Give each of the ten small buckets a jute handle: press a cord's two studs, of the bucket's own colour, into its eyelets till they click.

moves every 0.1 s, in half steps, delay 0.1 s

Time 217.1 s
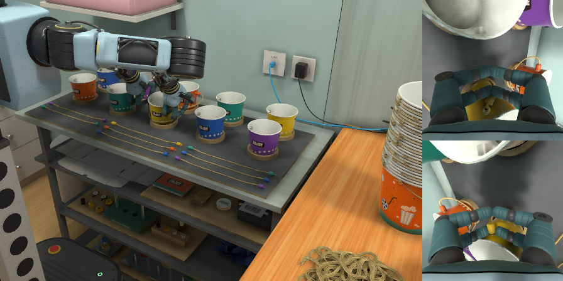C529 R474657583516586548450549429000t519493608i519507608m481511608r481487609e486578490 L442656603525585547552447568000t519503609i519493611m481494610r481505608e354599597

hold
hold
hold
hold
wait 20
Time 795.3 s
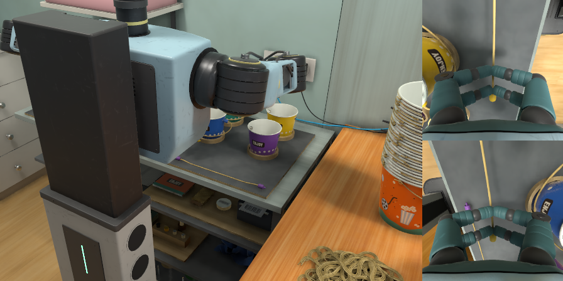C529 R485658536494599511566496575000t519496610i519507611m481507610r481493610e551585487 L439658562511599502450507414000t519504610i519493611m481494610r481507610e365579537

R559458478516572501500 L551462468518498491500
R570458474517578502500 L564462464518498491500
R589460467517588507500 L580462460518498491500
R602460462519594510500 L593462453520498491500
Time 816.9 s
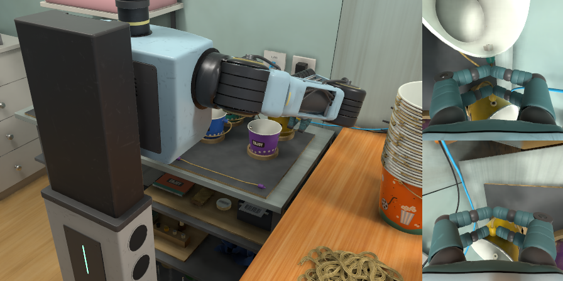C529 R580657562518586548449550430000t519493608i519507608m481512609r481488609e574593461 L542655586520584550551447568000t519503609i519492612m481494610r481507610e458595537

L498498501500502500500
L500496500
Li500507495
hold
L497498499
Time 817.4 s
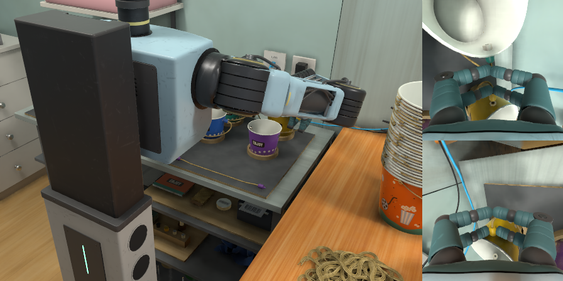C529 R580657562518586548449550430000t519493608i519507608m481512609r481488609e574593461 L542655586520584550552448568000t519503609i519492612m481493610r481507610e459594537

hold
L499498498t500497498m500504497r500496497
L500498496i500508494m500505497r500495497
L502498495
L503498494
hold
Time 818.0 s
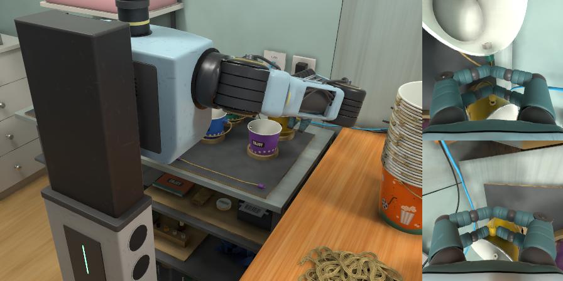C529 R580657562518586548449550430000t519493608i519507608m481512609r481488609e574593461 L543655586520584550552448568000t519503609i519492612m481494610r481507610e459594536

L502498495
hold
hold
Lm500505496r500495496
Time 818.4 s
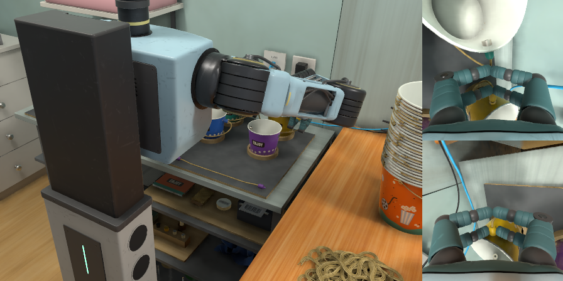C529 R580657562518586548449550430000t519493608i519507608m481512609r481488609e574593460 L543655586520584550552448568000t519503609i519492612m481494610r481507610e460594536

hold
hold
hold
hold
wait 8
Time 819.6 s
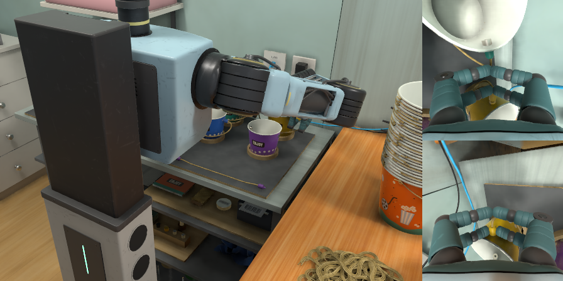C529 R580657562518586548449550430000t519493608i519507608m481512609r481488609e574593460 L544655586520584550552448568000t519503609i519492612m481494610r481507610e460594536

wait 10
R496498500 L500498496t500496497i500510492m500506495r500494495
L502498495t500493495i500514489m500510492r500490492
R494498501 L503498494t500491492i500517484m500514488r500486488
R492498502 L504498491i500517484
R490498503m500498499 L504498491t500491493
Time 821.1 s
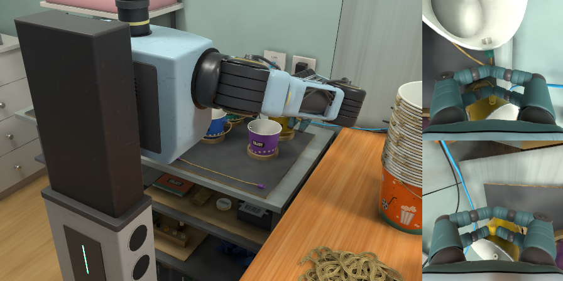C529 R580657562518586548449550430000t519493608i519507608m481512609r481488609e573593461 L544655585520584550552448568000t519502608i519493612m481495609r481506609e461594535

R488498504 L508498489
R487498505 L510498488
R488498507 L510498485
R488498507
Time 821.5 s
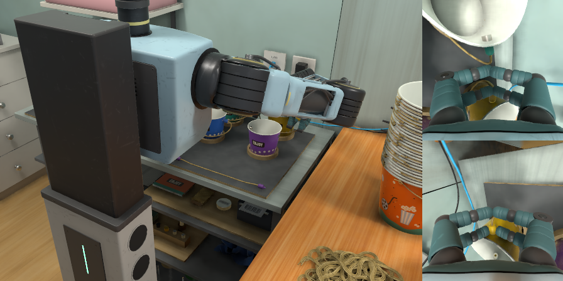C529 R579657562518586548449550430000t519493608i519507608m481512609r481488609e573593461 L545655585520584550552448568000t519502608i519493611m481495609r481506609e462594534

R486498508 L509496486
hold
hold
hold
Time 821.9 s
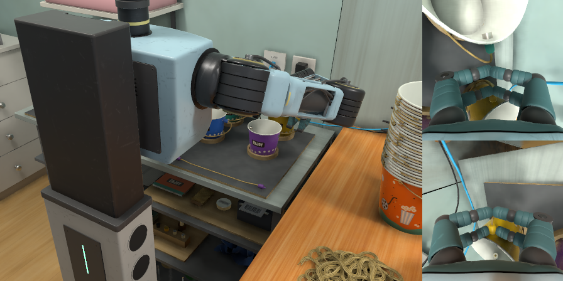C529 R579657562518586548448550430000t519493608i519507608m481512608r481488609e573593461 L545656584520584550552448568000t519502608i519493611m481495609r481506609e462594533

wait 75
R487498505t500499500 L504496491t500492494i500516485m500513489r500487489
R488498504t500497501i500502501m500500499r500501499 L502498492t500498497i500510490m500507493r500493493
R494498501t500493501i500507501m500503501r500497500 L500498496t500507500i500499495m500497498r500503498
R497498499t500491501i500509501m500505501r500495500 L496498497t500512501i500492497m500490500r500509500
R503494494498500496500m500505501 L494494497499500498500t500511502i500491499m500490501r500510501
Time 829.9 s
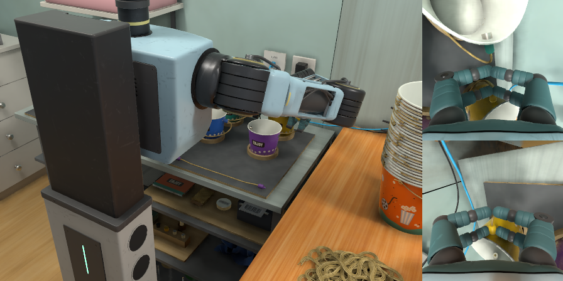C529 R579657562517586548448550430006t519488609i519511609m481513608r481487609e573593461 L545656585521584550552448568000t519506607i519492609m481492608r481508608e462594534

R510488490498500492500i500505500m500505501r500496500 L490492498500500496500m500492500r500508501
R517476482497502486500m500502500 L487482498497500490500m500496500
R518462475496502480500i500501500r500499500 L486472491496500484500i500499500m500499500r500501500
R516452466499500478500 L481462485494500480500m500501500r500499500
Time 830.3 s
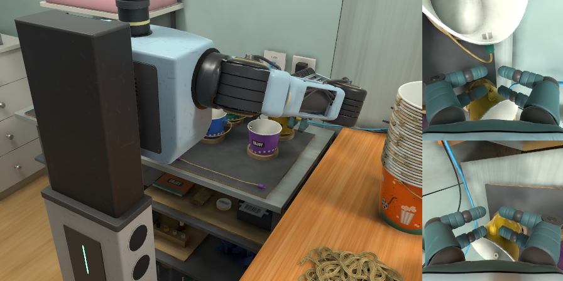C529 R581655561521585548450551430017t519483609i519517609m481518609r481482609e575591459 L545654584523584549550447568015t519515609i519484609m481483609r481517609e458595538

R510448459504498478500t500501500 L474456477499500480500
R493446440513492477500t500503498i500497498m500497498r500503498 L458450455510502481500
R475446418519484476500t500501500i500499500m500499500r500501500 L439448428521504484500
R460450395513472477500t500502498i500496498m500496498r500504498 L422450404524514494500
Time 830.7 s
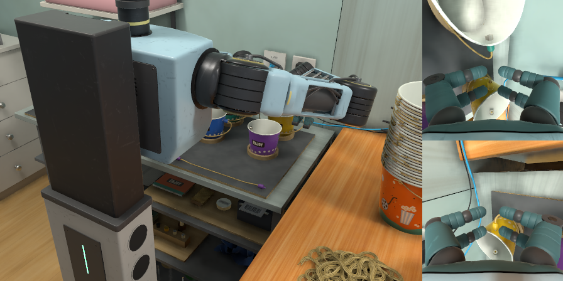C529 R583647554531581551459559431015t519485608i519516608m481516608r481483608e580588449 L541647580532581550545441567015t519516609i519485609m481484609r481516609e445596546

R449456378501462477500t500499501i500500501m500499501r500501501 L412456390521526509500
R443464367479446473500m500500501 L409464383515548533500
R439470365463432468500t500499501 L406472382511566551500
R438480374452420465500e508452426 L410480389508578562500
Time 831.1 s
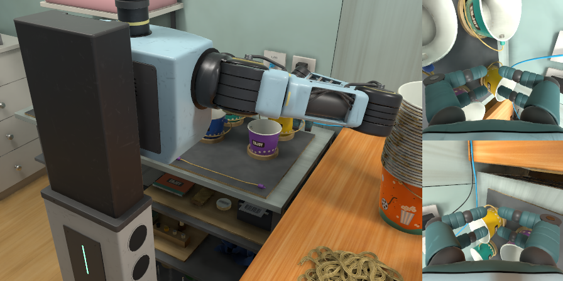C529 R575640535530577557483563424014t519484609i519515609m481515609r481485609e584584431 L528640563536576553558437552015t519516609i519485609m481484609r481516609e432595552

R434488388450416465500 L415488400508582562500
R429498404453414466500 L421496411507586560500
R427504414454412468500 L425504418508588557500
R424510425456410469500 L427510423508590553500
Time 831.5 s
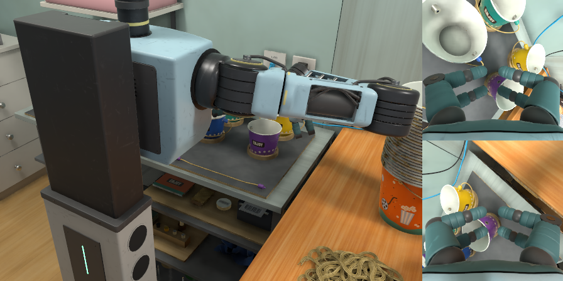C529 R567638520523584549524544413015t519484609i519515609m481515609r481485609e584579424 L516639549532584544587456521015t519516609i519485609m481484609r481516609e428591554

R425514431459408470500 L428514429507592551500
R424518438461406473500 L433518434505594547500
R428522445463404477500 L437522441504596546500
R433522454464402479500 L443522449504598541500
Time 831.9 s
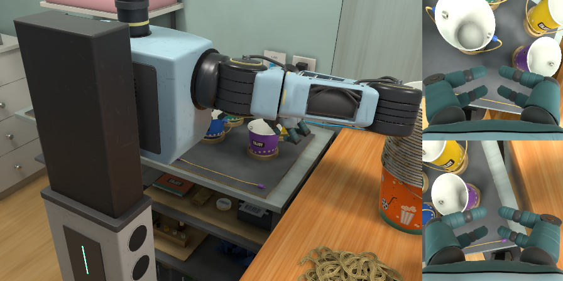C529 R553641507516591538574515434015t519484609i519515609m481515609r481485609e584578422 L504641536526591532593484467015t519516609i519485609m481484609r481516609e423585556

R436526461467400481500 L448524457503600539500
R439528467468396483500e503500532 L450528461499604537500
R440530468470390486500e500500538 L448532466498608535500
R443534469471386488500e501500540 L446534467496614531500
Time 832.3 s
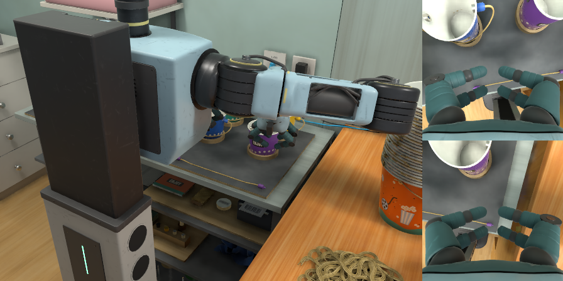C529 R545645501509595529597499474015t519484609i519515609m481515609r481485609e584578425 L497645529521595522569501428015t519516609i519485609m481484609r481516609e421583557

R444536471473384492500e498506544 L446538470494616528500
R449538473477388494500e500506538 L447540474493612524500
R455540474479396500500 L454540477492604520500
R465540478485412501500 L463540481491590514500
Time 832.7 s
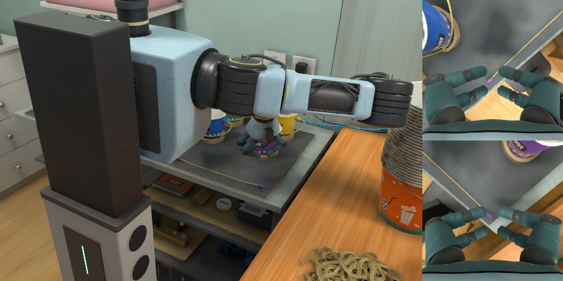C529 R536650496500599516593494536015t519484609i519515609m481515609r481485609e584579431 L488651524514599508514506401015t519516609i519485609m481484609r481516609e416581558

R475542482489426501500 L474540485493574508500
R484544488494442501500 L483544489494558506500
R492546493496454500500 L491546491497546504500
R495550496496464500500 L495550496497536504500
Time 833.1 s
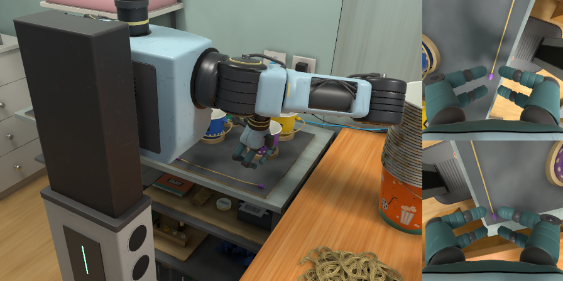C529 R531658493494600507566498575015t519484609i519515609m481515609r481485609e584581436 L483658521509600498467502406015t519516609i519485609m481484609r481516609e414582558

R498550496496470502500 L498550496499530503500
R499544498498478501500 L497544499498522501500
R499534498500484500500 L497534499500516500500
R499520498 L497522499
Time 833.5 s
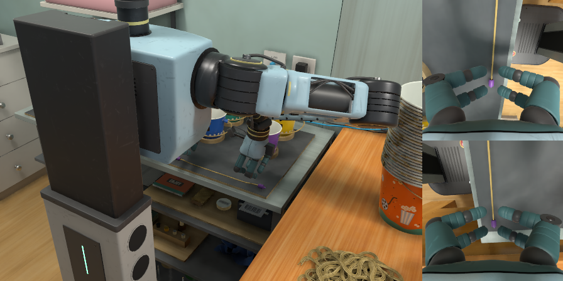C529 R531665493493600504554500584015t519484609i519515609m481515609r481485609e583583438 L483665521507600496453500412015t519516609i519485609m481484609r481516609e416584557

R499510498500496500500
hold
hold
hold
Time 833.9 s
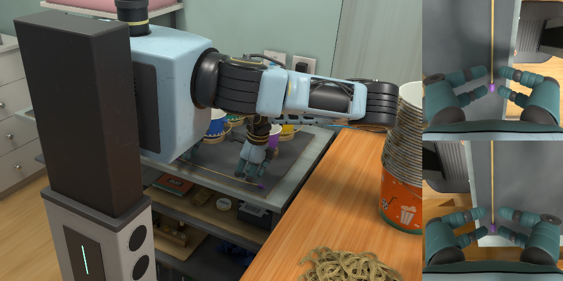C529 R531668493493600504551500586015t519484609i519515609m481515609r481485609e583584438 L483668521507600496449500414015t519516609i519485609m481484609r481516609e416585557

hold
hold
hold
hold
L502498499
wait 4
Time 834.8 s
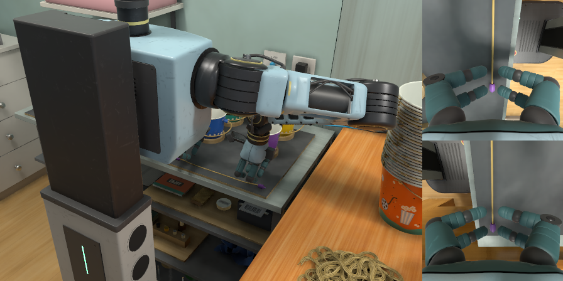C529 R531668493493600504551500586015t519484609i519515609m481515609r481485609e583584438 L483668521507600496449500414015t519516609i519485609m481484609r481516609e417585557

R497508499 L499508498
R497516499 L499516498
R497526499500498500500 L499526498
R497530499 L500530500
R497528499 L500528500
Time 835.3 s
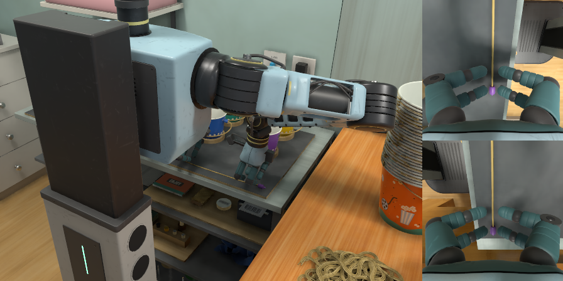C529 R531671493492600504550500586015t519484609i519515609m481515609r481485609e582586439 L483671521507600496450500414015t519516609i519485609m481484609r481516609e417587557

R499524498 L500524500
R499516498 L499516498
hold
hold
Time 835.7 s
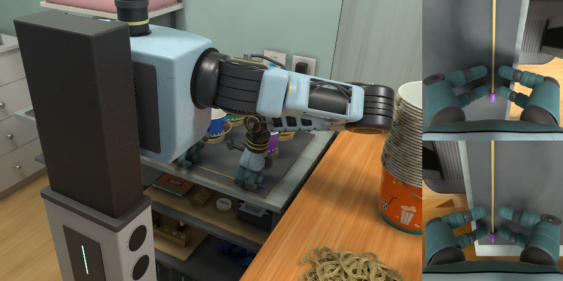C529 R531674493492600504550500587015t519484609i519515609m481515609r481485609e582587440 L483674521507600496449500414015t519516609i519485609m481484609r481515608e418588556

Rt500505500i500495500m500495500r500505500 Lt500495500i500505500m500504501r500496501
hold
Rt500505500i500495500 Lt500495500i500505500m500504501r500496501
Rt500505500i500495500m500496501r500504501 Lt500495500i500505500m500505501r500496501
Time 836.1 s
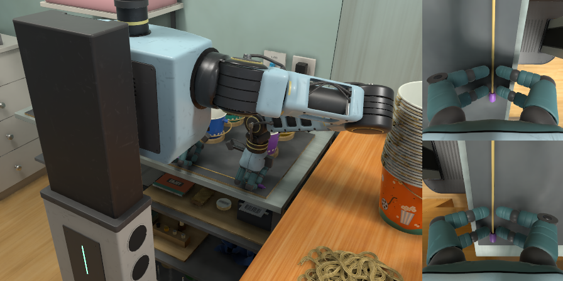C529 R531674493493600504550500587005t519489609i519511609m481511608r481489608e582587440 L483674521507600496449501414005t519511609i519489609m481487609r481512609e418588556

Rt500505500i500495500m500496501r500504501 Lt500495500i500505500m500505500r500495500
Rt500505500i500495500m500496501r500504501 Lt500495500i500505500m500505500
Rt500505500i500495500m500495501r500505501 Li500504500m500505501r500495501
Rt500505499i500495499m500499500r500505500 Lt500494500i500505500m500504501r500496501
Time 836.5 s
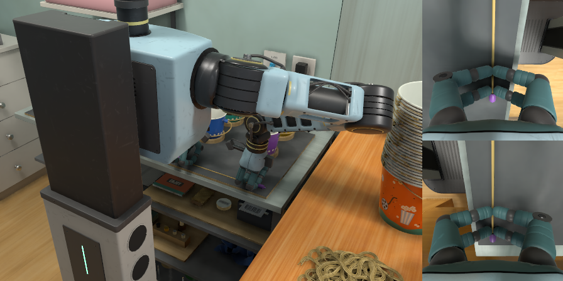C529 R531674493493600504550500587000t519494610i519507610m481508609r481492609e582587440 L483674521507600496449501414000t519506610i519493610m481492609r481508609e418588556

Rt500506499i500494499m500501500r500499500 Lt500494499i500506499m500505500r500496500
Rt500503498i500495498m500499499r500501499 L500504500497500499500i500506499m500505500r500495500
Rt500503497i500495496m500496498r500503498 Li500507498m500501500r500497500
Rt500504495i500493494m500494497r500505497 Lt500496496i500506495m500503498r500497498
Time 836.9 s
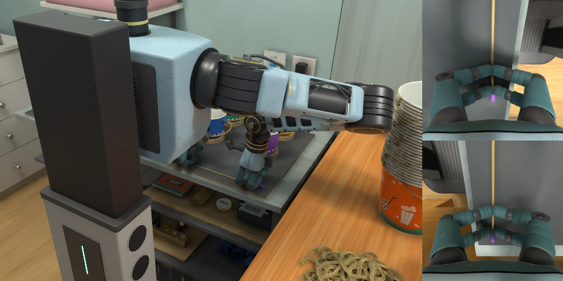C529 R531674493493600504550500587000t519495611i519507611m481508609r481492609e582587440 L483674521507600496449500414000t519504612i519493613m481493610r481508610e418588556

Rt500504496 Lt500494495i500508493m500505496r500495496
Rm500495498
R499500498r500505498 L497502499i500507494
R498494496 L496496497
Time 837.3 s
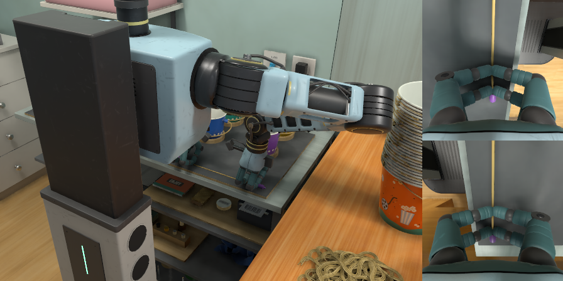C529 R531674493493600504550500587000t519495610i519506610m481507609r481493609e582587440 L484674521507600496449500414000t519504611i519493611m481493609r481507609e418588556

R495486496 L494488494e497488504
R494478494 L496478493
R495468496t500504498i500495497m500497498r500504498 L496468493t500495497i500506496m500503499r500496499
R497458499t500503498i500496497r500503498e505478497 L501458497t500496497r500497499
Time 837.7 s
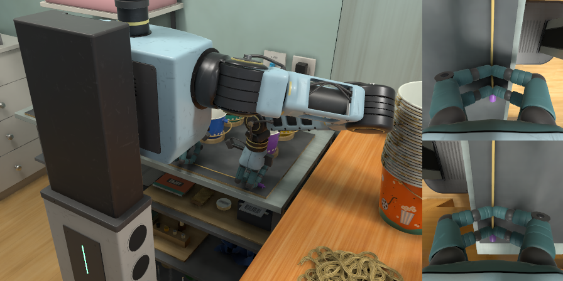C529 R530672492492600504550500587000t519495610i519506610m481507609r481493609e582587439 L483672520507600495449500414000t519504611i519493611m481493609r481507609e418587556

R497452504 L504452498
R497452504 L505452502r500497498
R498460505500502500500t500504497i500495496r500504497 L503460501
R499472503i500494496m500496497 L501472502
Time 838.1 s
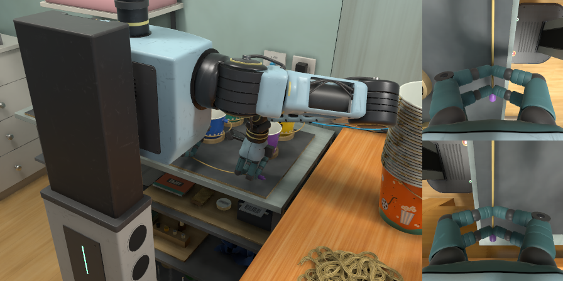C529 R530664493492600504550500587000t519495610i519507610m481507609r481493609e583583438 L484664520508600495449500414000t519504611i519493611m481493610r481507610e417583557

Rr500505497 Lt500495496i500507495m500504497r500496497
Ri500494496m500495497
Li500508495m500505497r500495497
hold
Lm500505497
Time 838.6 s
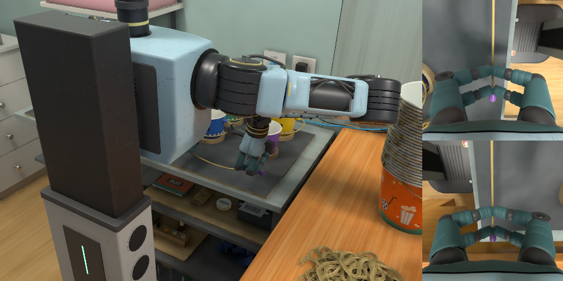C529 R530663493492600504551500586000t519495610i519507610m481507609r481493609e583582438 L484663521507600495449500414000t519504611i519493611m481493610r481507610e417582558

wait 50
R500490500504510498500 L501490497505500497500
R501478502506520499500 L503480496509500495500
R505466504511536499500 L504468495512500493500
R507460505513548500500 L507462496516498492500
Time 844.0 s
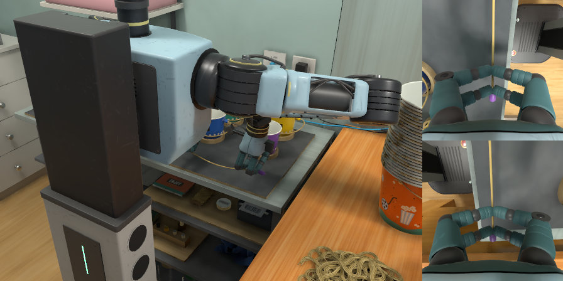C529 R530661494493600507556498583000t519495610i519507610m481507609r481493609e584581437 L484661520509600498449503414000t519504611i519493611m481493610r481507610e417581558

R512460505515560499500 L509460495516498492500
R514460506515566499500 L512460496518498491500
R524462510514576501500 L519462501517498493500
R535462515514584506500 L528464506517498493500
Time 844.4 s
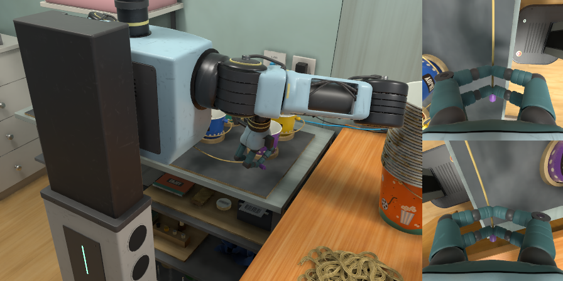C529 R532655495497599516579492561000t519495610i519507610m481507609r481493609e584580431 L486655520513599507450513414000t519504611i519493611m481493610r481507610e419578558

R548462522514592509500 L536466513517498493500
R557464526516600512500 L544468519517496493500
R561466529516606514500e501484472 L549470524517496493500
R563470530518610517500 L553472528515496494500
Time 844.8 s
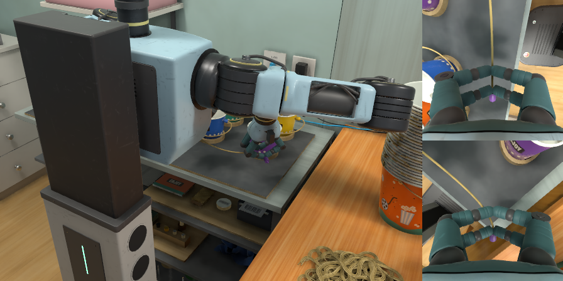C529 R540649499502597523599494515000t519495610i519507610m481507609r481493609e584579426 L492650523517597516452522415000t519504611i519493611m481493610r481507610e424576558

R561474529519610519500 L552476529515498494500
R558480528520610521500 L551482527515498494500
R549488524521608523500 L547490525517498493500
R543494520523606522500 L544496524517496493500
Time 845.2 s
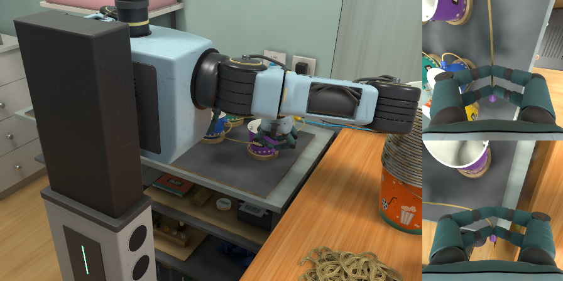C529 R550645503508595530590506456000t519495610i519507610m481507609r481493609e584578422 L501646527519595524454530416000t519504611i519493611m481493610r481507610e431574556

R536500517526606523500 L541500521515496494500
R533504514527608524500 L539504518515496494500
R528506515529608525500 L537506519515496494500
R525508514529604525500 L535508520515496494500
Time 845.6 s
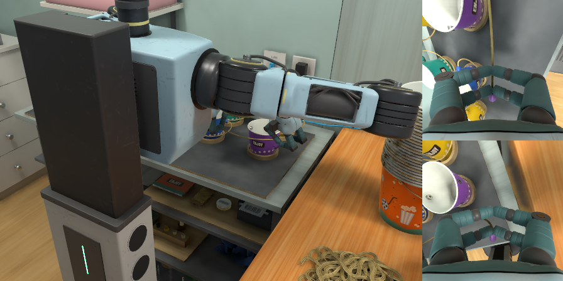C529 R556645506515592535549524416000t519495610i519507610m481507609r481493609e584580421 L508646531521592532457538418000t519504611i519493611m481493610r481507610e436575555

R522512516529596525500e499510507 L536508521513496495500
R522514520528588523500 L538510525513498495500
R521518527527574522500 L539512531513498495500
R521520534525562518500 L543514538515500494500
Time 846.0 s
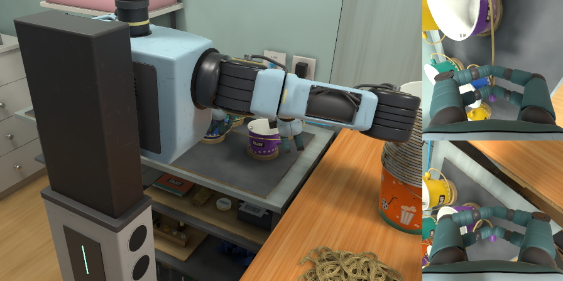C529 R561647509523589539498541409000t519495610i519507610m481507609r481493609e584582422 L514648535522589539460545420000t519504611i519493611m481493610r481507610e441575553

R520530546524552515500 L547518550517500493500
R518536556522544511500 L552520560517500493500
R518538559516532509500 L549520558513500495500
R517532557512520505500 L542518553511500494500
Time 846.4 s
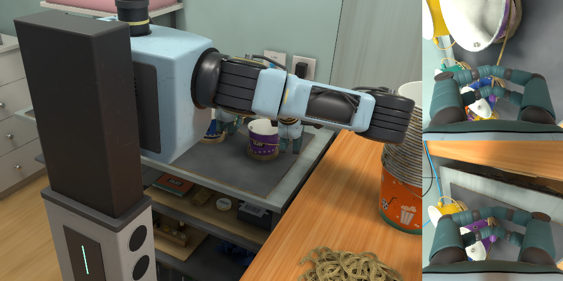C529 R564652517528586543469550420000t519495610i519507610m481507609r481493609e583586428 L522651543524585547461553424000t519504611i519493611m481493610r481507610e446577550

R516520551508510502500 L531514538
R513512541 L522510525
R508504532 L515506515
R508502523 L509504509
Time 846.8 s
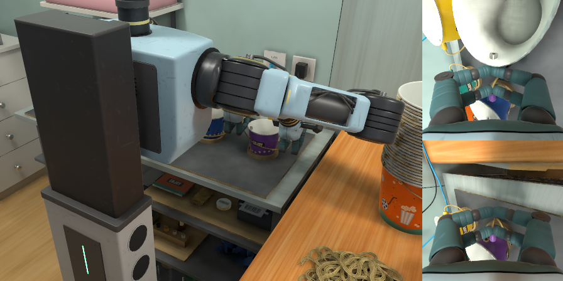C529 R567656525529585545463553424000t519495610i519507610m481507609r481493609e582589434 L527653549526583550462556426000t519504611i519493611m481493610r481507610e448579549

R503500514500500500500 L505502504500500500500
L503502501
R499498503 L504500498
hold
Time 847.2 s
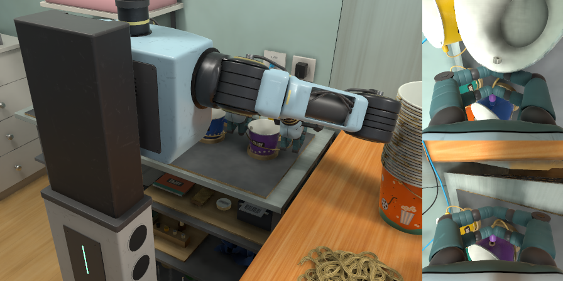C529 R568656527529585545462553424000t519495610i519507610m481507609r481493609e582589435 L529654550525583550462556426000t519504611i519493611m481493610r481507610e449579549

Lt500495496
hold
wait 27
R496498502
R495498503
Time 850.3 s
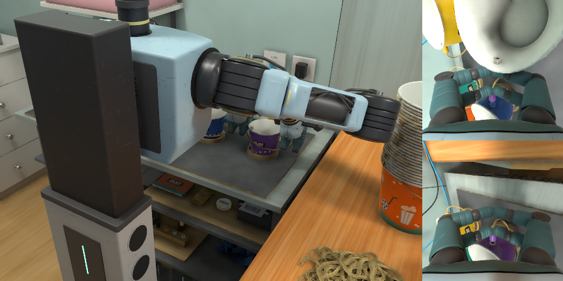C529 R568656527529585545462553424000t519495610i519507610m481507609r481493609e582589435 L529654550526583550462556426000t519504611i519493611m481493610r481507610e449579548

R493498504
R490500503
R490500503
L499498498i500507495m500504497r500496497
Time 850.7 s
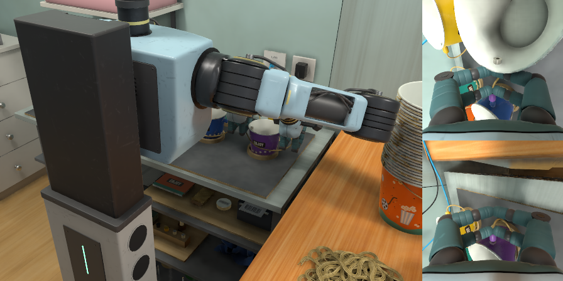C529 R567656528529585545462553424000t519495610i519507610m481507609r481493609e582589436 L529654550525583550462556426000t519504611i519493611m481493610r481507610e449579548

R494498501 Lt500496497i500506496
Li500507495
Lt500495497
Li500508495m500505497r500495497
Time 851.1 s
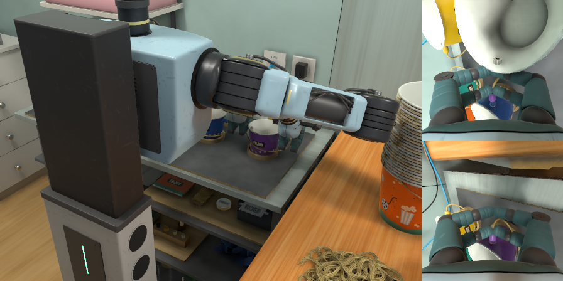C529 R567656528529585545462553424000t519495610i519507610m481507609r481493609e582589436 L529654550526583550462556426000t519504611i519493611m481493610r481507610e449579548

hold
hold
Lt500495496
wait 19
Rt500505497i500492495m500494496r500506496
Rt500508494i500488491m500490492r500510492
Rt500510491i500485486m500486488r500514488
hold
Ri500485487m500487489
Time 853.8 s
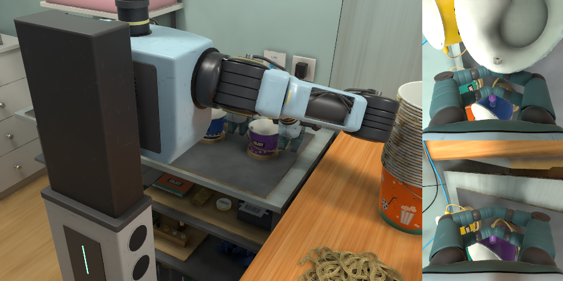C529 R567656528529585545462553424000t519496609i519506610m481506609r481495609e582589436 L529654550526583550462556426000t519504611i519493611m481493610r481507610e449579548

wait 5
R495498503 L501500497
R493498504 L503500496
R489498506e501496511 L503500494
R487498505 L505500493
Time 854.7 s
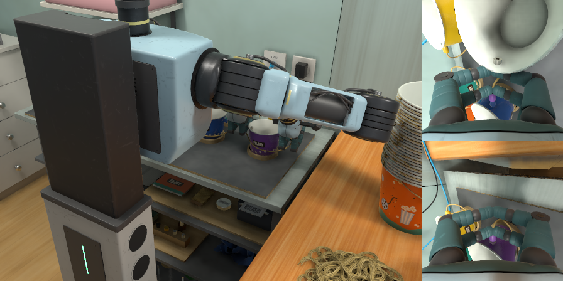C529 R567656528529585545462553424000t519496609i519506610m481506609r481495609e582589437 L529654550525583550462556426000t519503610i519493611m481493610r481507610e449579548

R483498507 L507500492
R482498509500498500500 L510500490
R481500510 L512502489
R482500509 L512502489
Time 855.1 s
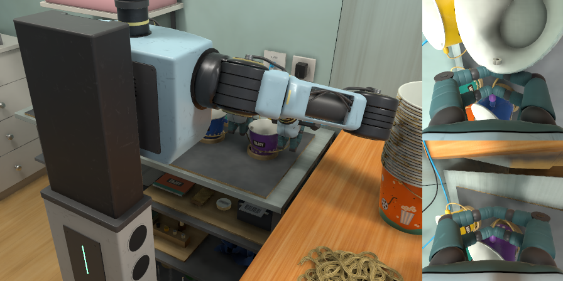C529 R566656529529585545462553424000t519496609i519506610m481506609r481495609e582589438 L530654550526583550462556426000t519503610i519493611m481493610r481507610e450579548

L512502489
hold
hold
hold
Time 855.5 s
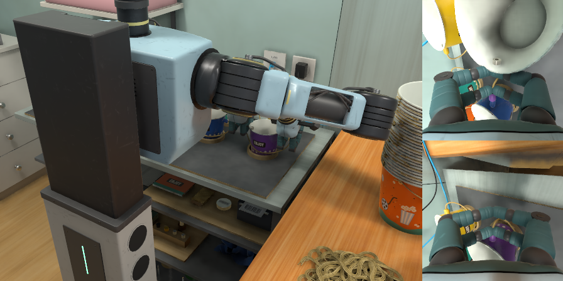C529 R566656529528585545463553424000t519496609i519506610m481506609r481495609e582589438 L530654549526583550462556426000t519503609i519492611m481493610r481507610e450579548

R481496508
hold
hold
hold
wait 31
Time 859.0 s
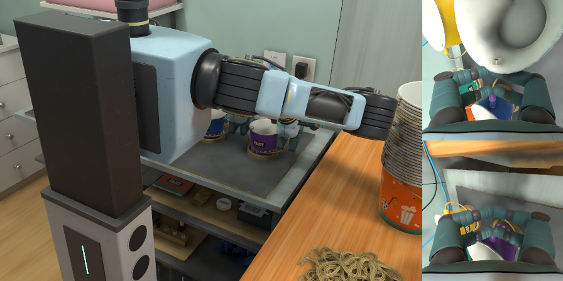C529 R566656529528585545463553424000t519496609i519506610m481506609r481495609e582589438 L530654550526583550462556426000t519502609i519492612m481493610r481507610e450579548

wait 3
R488498504 L507500492
R494498501t500508494i500487489m500489491r500511491 L503500494
R497498499t500503496i500492493m500494494r500506494 L497498499
R497498499t500494499i500503497m500503498r500496498 L492494502498498496500
R497498499t500488500i500510499m500510500r500489500 L486484508495492491500
